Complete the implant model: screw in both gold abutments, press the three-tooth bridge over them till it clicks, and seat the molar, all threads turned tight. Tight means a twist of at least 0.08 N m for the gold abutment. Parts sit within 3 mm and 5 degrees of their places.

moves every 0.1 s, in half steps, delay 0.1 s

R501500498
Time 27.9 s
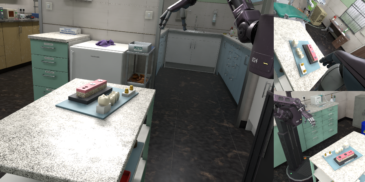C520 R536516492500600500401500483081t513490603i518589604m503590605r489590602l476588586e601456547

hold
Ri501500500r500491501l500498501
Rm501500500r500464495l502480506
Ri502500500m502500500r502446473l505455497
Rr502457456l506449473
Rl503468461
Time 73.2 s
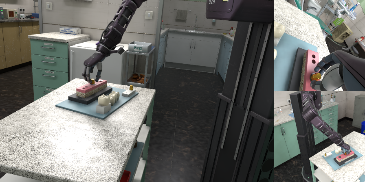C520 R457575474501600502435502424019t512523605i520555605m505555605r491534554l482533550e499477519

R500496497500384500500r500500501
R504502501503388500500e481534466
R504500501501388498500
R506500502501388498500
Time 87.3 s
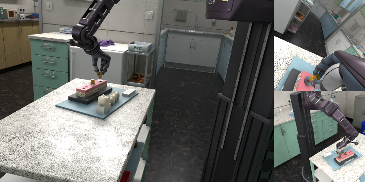C520 R462569488505600506561492579008t513526604i520546604m505547606r492536547l482535542e483478489

hold
hold
R502504501495498496500
R502508504492498494500
R502510504494500495500
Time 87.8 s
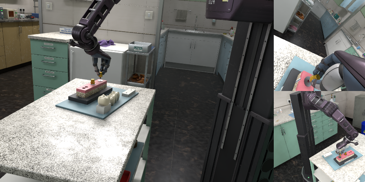C520 R463570489507600504560493580008t513526604i520546604m505547606r492536547l482535542e483478490

R502508501
R503506500
R504504498500500500500
R501504498
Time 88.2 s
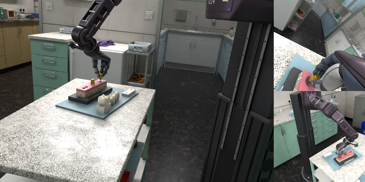C520 R463572489508600502560493579008t513526604i520546604m505547605r492536547l482535542e483480490

R501504498
hold
R503500500500500500500t499510497i500499500
hold
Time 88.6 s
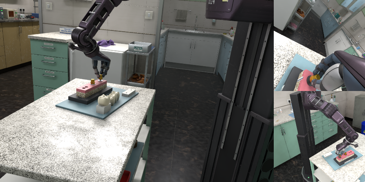C520 R463573489509600502560493579008t513526604i520546604m505547605r492536547l482535542e483480490

hold
hold
R501502498
R501506498
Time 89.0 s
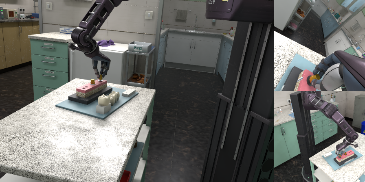C520 R463573489509600502560493579008t512526604i520546605m505547605r492536547l482535542e483481490

hold
R501504498499506502500t500512497i499498500m500491496
R503504500497532508500t500514496i499498499m500490495
R506502499496564515500t500515496i499497499
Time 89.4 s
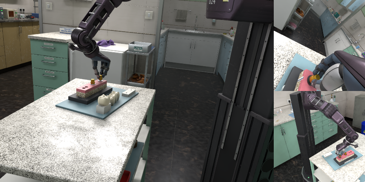C520 R463573489508600502563493577008t512526604i520546605m505547605r492536547l482535542e483481489

R506502499498592516500
R504504498500610513500t501516495
R502504497501618508500t502516495i500499500
R502504497500618503500
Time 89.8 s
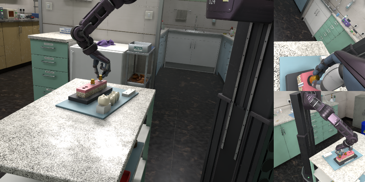C520 R463573489499600499597501523008t510525604i520545605m507547605r492536547l482535542e486483495

R502504497499620502500t504516495m498489495
R501504498500620500500
R501504498500620500500
R501504498500622500500i499496498m498492497e540486570
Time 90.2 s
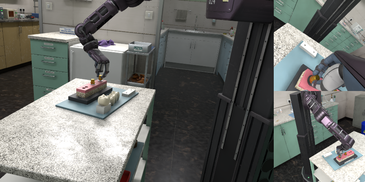C520 R463573488499600501582502443008t510525605i520545605m507547605r492536547l482535542e491486504

R501502498502620501500
R501502498502620501500
R501502498500620500500
R501502498500620500500
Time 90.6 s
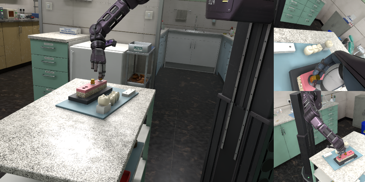C520 R463573488499600502513502401008t510526604i520545604m505548605r492536547l482535542e500482519

R501502498500622500500
R501500498500620500500m499490495
R500500497497620500500
R500500497497620500500e500488503
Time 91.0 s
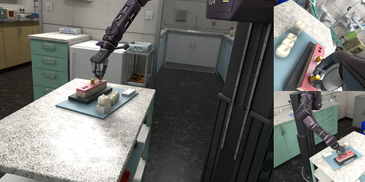C520 R463573488501600502435502424008t510526604i520545604m505548605r492536547l482535542e508477527

R500500500500618500500e508516503
R502500501501620498500e507538498
R502500501500620497500
R503502500500618497500
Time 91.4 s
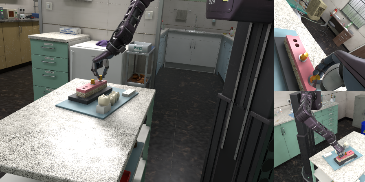C520 R462573488501600500400501497008t510526604i520545604m505548605r492536547l482535542e509478528

R503502500501618498500
R503502500500618500500e455530446
R504502501500620500500
R506502499500618500500e449508437
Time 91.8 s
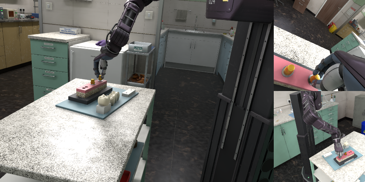C520 R462573489501600498431502572008t511526604i520545604m505548605r492536547l482535542e502484520

R504500498501606498500e448490436
R502500497501588498500t501514496i498495498e454482441
R502500497500552500500
R502500497500522500500
